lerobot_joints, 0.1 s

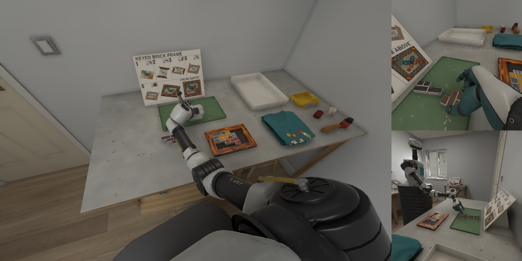R joints 34 -1 57 -49 -65 124, 644 -340 64, 62 -10 -78, -14 -99 1, 43, tips 15 7 125, 16 87 126, 6 43 74, -10 40 66, -21 39 59. Torso joints 366. Base. Camera 73 -40 663, 56 -31 -77, -48 -88 1
{"j1.pos": 34.1, "j2.pos": -0.9, "j3.pos": 56.5, "j4.pos": -49.0, "j5.pos": -65.5, "j6.pos": 123.5, "grip.pos": 45, "thumb_x.pos": 15.3, "thumb_y.pos": 7.0, "thumb_z.pos": 124.5, "index_x.pos": 15.5, "index_y.pos": 86.8, "index_z.pos": 125.5, "middle_x.pos": 6.1, "middle_y.pos": 43.4, "middle_z.pos": 74.2, "ring_x.pos": -9.9, "ring_y.pos": 40.4, "ring_z.pos": 65.9, "little_x.pos": -21.1, "little_y.pos": 38.7, "little_z.pos": 59.4, "t1.pos": 366.2, "forward.pos": 0.0, "left.pos": 0.0, "turn_left.pos": 0.0}

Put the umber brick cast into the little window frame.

{"j1.pos": 37.6, "j2.pos": -1.7, "j3.pos": 47.9, "j4.pos": -52.6, "j5.pos": -66.0, "j6.pos": 132.4, "grip.pos": 45, "thumb_x.pos": 15.3, "thumb_y.pos": 6.2, "thumb_z.pos": 124.5, "index_x.pos": 15.6, "index_y.pos": 86.9, "index_z.pos": 125.5, "middle_x.pos": 6.1, "middle_y.pos": 43.5, "middle_z.pos": 73.7, "ring_x.pos": -9.9, "ring_y.pos": 40.5, "ring_z.pos": 66.1, "little_x.pos": -20.7, "little_y.pos": 38.8, "little_z.pos": 59.4, "t1.pos": 366.2, "forward.pos": 0.0, "left.pos": 0.0, "turn_left.pos": 0.0}
